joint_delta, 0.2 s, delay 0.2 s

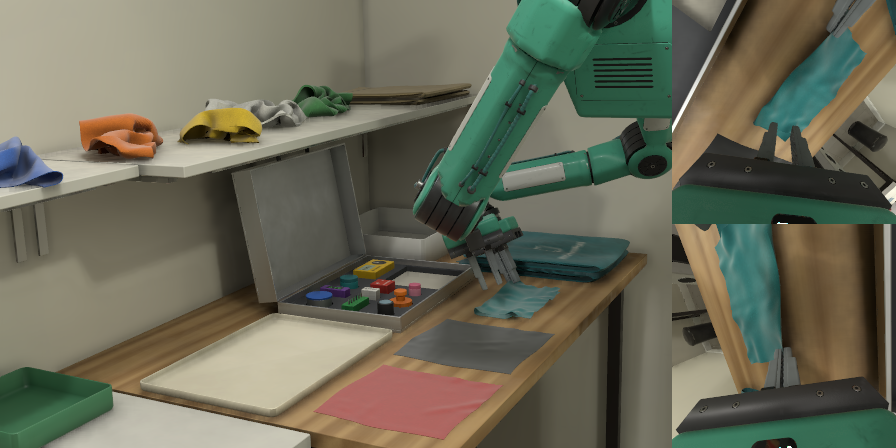R joints 8 35 -27 85 50 -104 -68, 386 -346 25, -47 9 -88, 88 -3 -48, 2. L joints 34 -7 -73 69 50 -88 5, 373 -182 64, -33 -12 -94, -83 -45 34, 20. Torso joints 842. Base. Camera -279 1518 585, 50 -84 -21, -87 -50 -4

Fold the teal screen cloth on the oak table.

R500500500500500500500498 L460507500561417497697510 B500500500
